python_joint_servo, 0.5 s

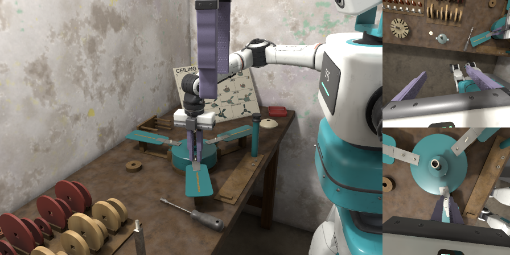R joints 86 36 -98 91 -93 80 -30, 498 -180 89, 0 0 -100, -100 10 0, 16. L joints -18 140 53 91 -40 106 -139, 362 252 493, 0 0 -100, 0 -100 0, 128. Torso joints 376. Base. Camera 289 736 626, 21 -89 -41, -97 -22 -3
right.servo_j([1.508, 0.636, -1.710, 1.583, -1.626, 1.394, -0.520])
right.gripper.move(0.016)
left.servo_j([-0.322, 2.447, 0.929, 1.591, -0.699, 1.858, -2.428])
left.gripper.move(0.128)
torso.move(0.376)
base.move(0.000, 0.000, 0.000)

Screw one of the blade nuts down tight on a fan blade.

right.servo_j([1.510, 0.636, -1.720, 1.582, -1.623, 1.383, -1.693])
left.servo_j([-0.323, 2.443, 0.928, 1.599, -0.701, 1.852, -2.426])
torso.move(0.378)
